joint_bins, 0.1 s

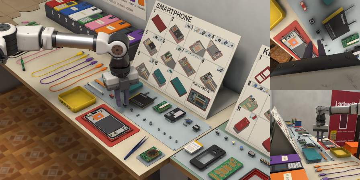R joints -37 91 96 96 89 84 65, 763 -103 46, 0 0 -100, 83 -56 -1, 18. Torso joints 625. Camera -232 -897 949, 67 49 -56, 57 -82 -5

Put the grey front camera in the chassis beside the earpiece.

132 127 130 124 129 127 116 41 128
